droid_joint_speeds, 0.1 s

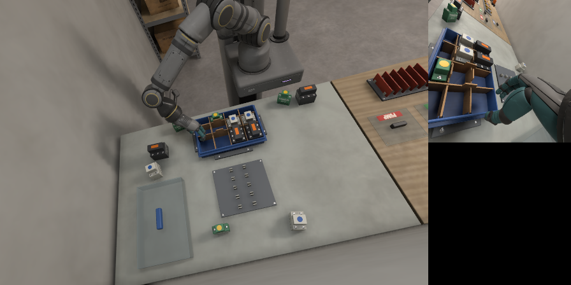R joints 47 39 -16 86 46 77 -129, 359 -310 109, 0 0 -100, 67 74 0, 41, tips 13 12 105, 17 66 106, 3 66 106. Torso joints 535. Base. Camera 781 -211 773, -48 -5 -87, 19 97 -17

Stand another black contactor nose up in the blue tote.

[0.20, 0.23, -0.08, -0.35, 0.23, -0.09, 0.43, 0.48, 0.000, 0.000, 0.000, 0.000, 0.000, 0.000, 0.000, 0.000, 0.000, 0.000, 0.000, 0.000, 0.00]
